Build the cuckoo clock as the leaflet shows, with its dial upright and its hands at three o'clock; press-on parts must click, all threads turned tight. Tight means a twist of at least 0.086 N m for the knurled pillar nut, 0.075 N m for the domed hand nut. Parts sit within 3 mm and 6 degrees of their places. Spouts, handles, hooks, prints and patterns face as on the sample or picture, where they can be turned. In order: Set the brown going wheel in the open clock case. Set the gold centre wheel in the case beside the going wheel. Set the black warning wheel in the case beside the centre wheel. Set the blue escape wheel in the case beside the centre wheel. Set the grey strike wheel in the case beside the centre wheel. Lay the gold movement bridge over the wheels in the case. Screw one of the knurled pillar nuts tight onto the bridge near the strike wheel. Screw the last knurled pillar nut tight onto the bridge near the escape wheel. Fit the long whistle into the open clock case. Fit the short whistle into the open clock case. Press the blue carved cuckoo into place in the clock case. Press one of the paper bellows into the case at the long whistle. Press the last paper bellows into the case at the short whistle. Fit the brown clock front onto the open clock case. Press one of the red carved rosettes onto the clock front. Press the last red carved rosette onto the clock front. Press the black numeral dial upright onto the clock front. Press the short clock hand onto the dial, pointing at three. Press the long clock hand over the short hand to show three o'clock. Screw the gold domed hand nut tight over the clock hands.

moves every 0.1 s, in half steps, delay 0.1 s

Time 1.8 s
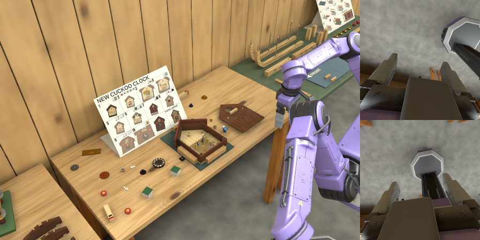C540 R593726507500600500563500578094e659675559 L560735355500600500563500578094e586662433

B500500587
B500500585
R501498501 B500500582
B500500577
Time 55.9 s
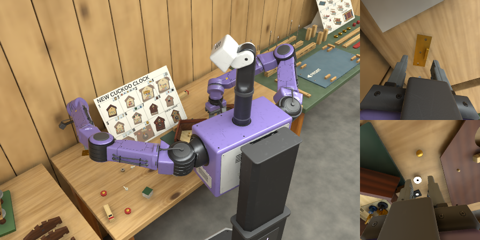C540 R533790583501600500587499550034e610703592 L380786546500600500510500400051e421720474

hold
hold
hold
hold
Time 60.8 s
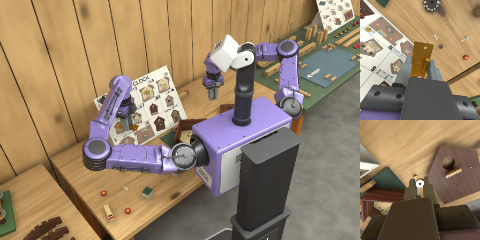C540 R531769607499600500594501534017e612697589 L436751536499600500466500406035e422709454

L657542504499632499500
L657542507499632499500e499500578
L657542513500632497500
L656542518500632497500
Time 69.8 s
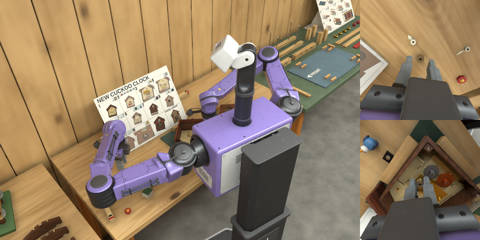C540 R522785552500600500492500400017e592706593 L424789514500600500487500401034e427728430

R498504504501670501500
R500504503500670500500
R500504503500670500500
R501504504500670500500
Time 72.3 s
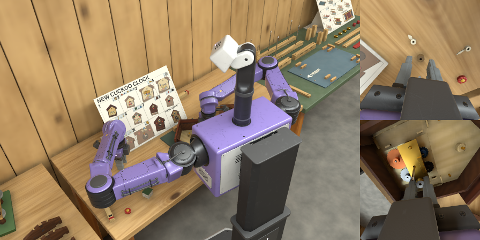C540 R522786552500600500442500581021e593720596 L423790514500600500487500401034e427728430

R500500500500340500500
R500500500500338500500
R500500500500338500500
R500500500500338500500
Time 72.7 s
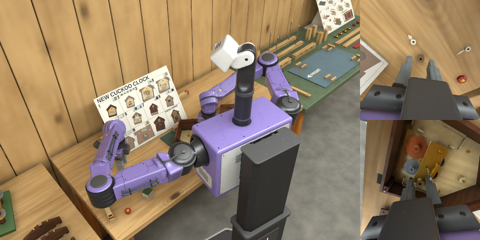C540 R522785553500600500401500515026e593714595 L423790514500600500487500401034e427728430

R501500499500338500500
R500500500500336500500
R500500500500336500500
R500500500500336500500
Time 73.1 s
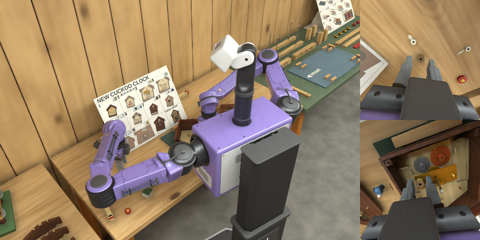C540 R522785552500600500423500436026e592709594 L424790514500600500487500401034e427728430

R500498500500338500500
R500500500500338500500
R500500500500338500500
R500500500499338499500
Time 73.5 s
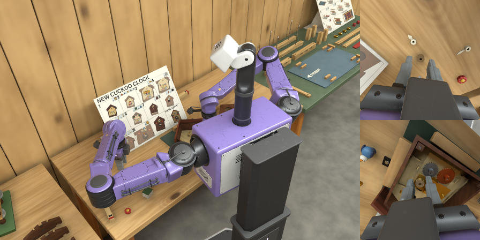C540 R522785552500600500497500400026e592705593 L423790514500600500487500401034e427728430

R501500501499338499500
R500500500499336499500
R500500500500336500500
R501500499499336501500
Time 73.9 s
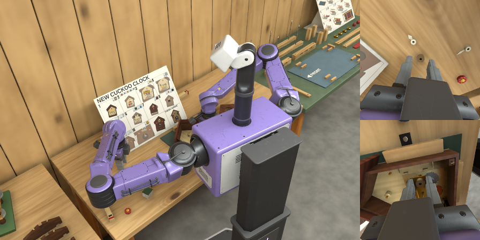C540 R522785553500600500573500431026e591702592 L423790514500600500487500401034e427728430

R500498500499338501500
R500498500500338500500
R500500500500338500500
R501500501500336500500
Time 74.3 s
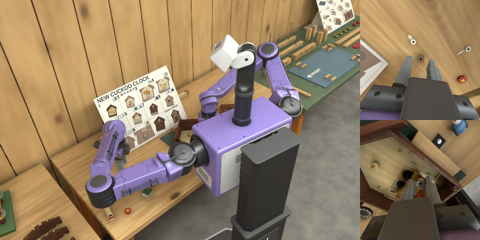C540 R522785552500600500600500509026e590699590 L424790514500600500487500401034e427728430

R500500500500336500500
R500500500500344500500
R500500500500384500500
R501500501500430500474
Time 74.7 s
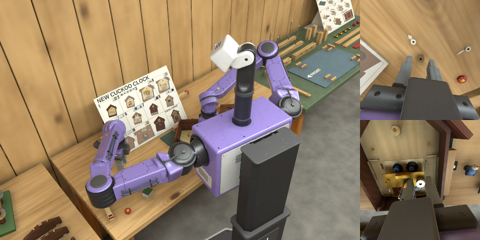C540 R522785552500600500559500581026e590697589 L423790514500600500487500401034e427728430

hold
hold
hold
hold
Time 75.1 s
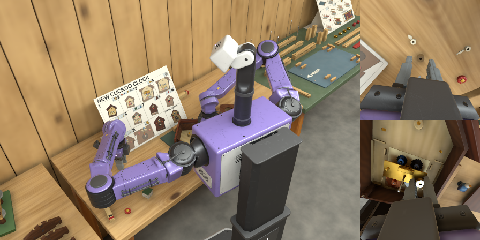C540 R522785553500600500532500595018e590696589 L423790514500600500487500401034e427728430

hold
R500500500500548500500
R500500500500594500500
R500500500500636500500
R500500500500654500500e503520509
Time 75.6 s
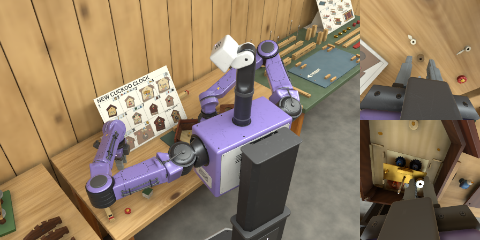C540 R522785553500600500547500588018e590697589 L423790514500600500487500401034e427728430

R500500500500660500500
R500500500500662500500
R500500500500662500500
R500500500500662500500
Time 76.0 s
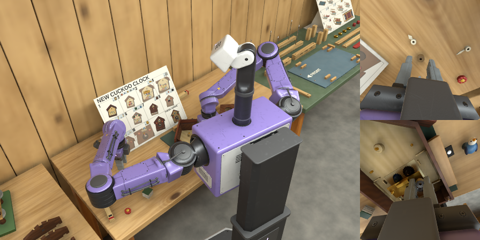C540 R522785553500600500596500527018e590699591 L424790514500600500487500401034e427728430

R500500500500662500500
R500500500500662500500
R500500500500664500500
R500500500500664500500
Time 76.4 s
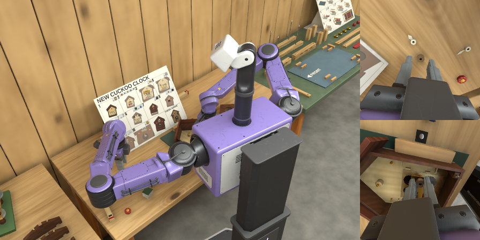C540 R522785553500600500584500446018e591702592 L424790514500600500487500401034e427728430

R500500500500664500500
R500500500500664500500
R500500500500662500500
R500500500500662500500
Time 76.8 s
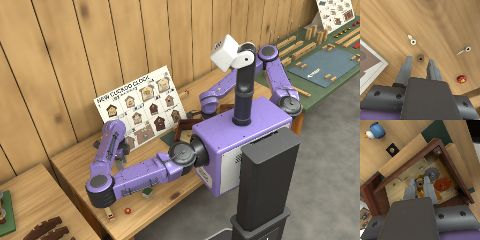C540 R522786553500600500515500401018e592705593 L424790514500600500487500401034e427728430

R500500500500662500500
R500500500500664500500
R500500500500664500500
R500500500500664500500e505538509
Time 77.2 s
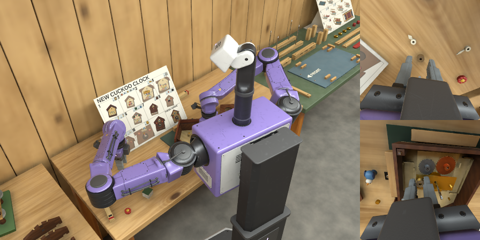C540 R522786553500600500436500423018e592708594 L423790514500600500487500401034e427728430

R500500500500662500500
R500500500500662500500
R500500500500662500500
R500500500500664500500
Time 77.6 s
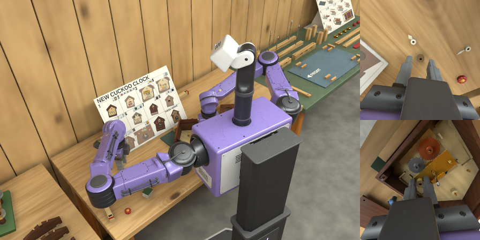C540 R522786553500600500400500496018e593714595 L423790514500600500487500401034e427728430

R500500500500664500500
R500500500500656500500
R500500500500616500500
R500500500500570500500
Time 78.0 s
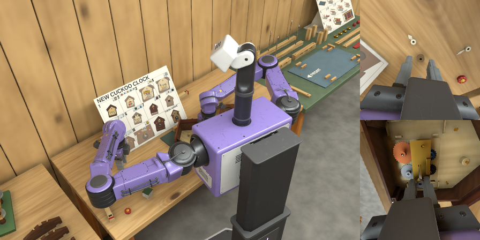C540 R522786553500600500431500572018e593719596 L423790514500600500487500401034e427728430

hold
hold
hold
hold
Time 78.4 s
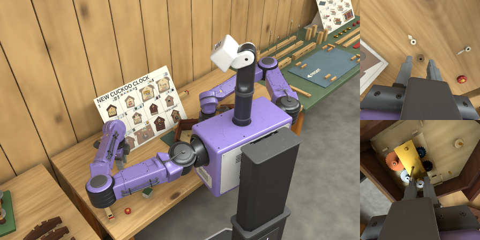C540 R522786553500600500456500590018e593721596 L424790514500600500487500401034e427728430

R501500499500500500510
R501500499500500500508
R501500499500492500500
R500498500500452500500
